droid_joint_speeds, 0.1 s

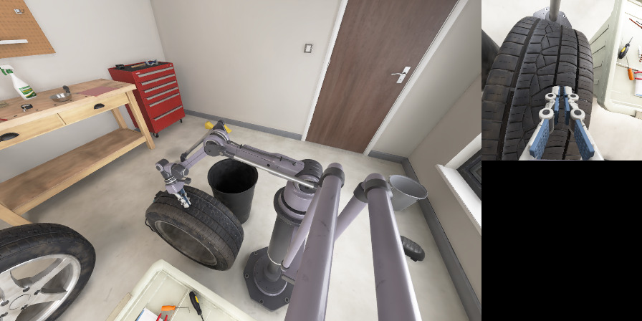R joints -5 81 134 8 115 -7, 510 74 678, -43 9 -90, -19 96 19, 5. Camera 36 403 1396, 33 -69 -64, -90 -43 0

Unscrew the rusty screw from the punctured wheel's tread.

[-0.11, 0.05, -0.07, -0.29, 0.04, -0.61, 1.00]
